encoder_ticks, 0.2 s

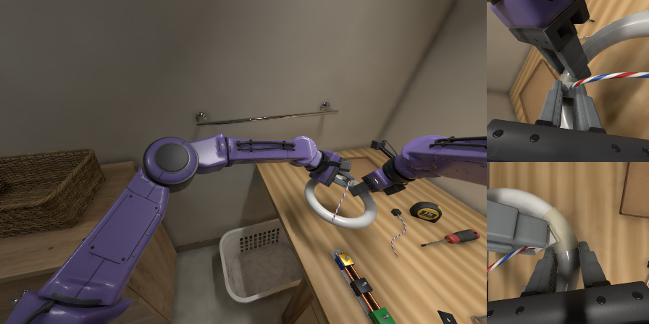R joints 149 -2 -7 89 45 -54 131, 615 -222 148, 32 26 -91, 65 -76 1, 33. L joints 114 3 60 66 -9 -31 78, 617 -175 174, 26 -79 -55, -58 32 -74, 19. Torso joints 579. Base. Head 17 37. Camera 133 26 559, 76 23 -61, 29 -96 0
3741,2025,1973,3058,2559,1438,3536,33,3347,2080,2730,2796,1949,1695,2937,19,579,0,0,2048,2242,2474

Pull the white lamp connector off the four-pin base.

3742,2027,1971,3061,2559,1441,3536,0,3370,2064,2711,2780,1971,1654,2981,0,580,0,0,2048,2241,2473
